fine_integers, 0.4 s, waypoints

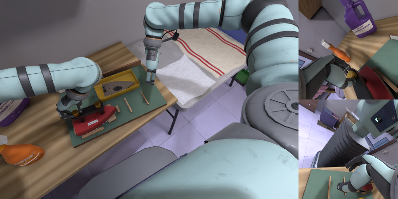R 396 -236 179, 0 0 -100, -78 63 0, 44, tips 12 11 105, 18 68 105, 4 68 105. L 412 77 138, 0 0 -100, 1 -100 0, 15, tips 12 -25 104, 18 -54 106, 3 -52 105. Base. Camera 88 -36 620, 43 -27 -86, -49 -87 3
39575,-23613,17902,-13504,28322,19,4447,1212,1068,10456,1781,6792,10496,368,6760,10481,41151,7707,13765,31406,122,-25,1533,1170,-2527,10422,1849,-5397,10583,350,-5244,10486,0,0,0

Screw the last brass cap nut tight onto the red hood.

39596,-23574,17906,-13505,28322,11,4456,1227,1077,10459,1817,6879,10563,372,6766,10477,41214,7765,13808,30245,-8621,102,26,1473,-4007,10026,1749,-4287,10240,372,-5007,10336,4,-1,-3
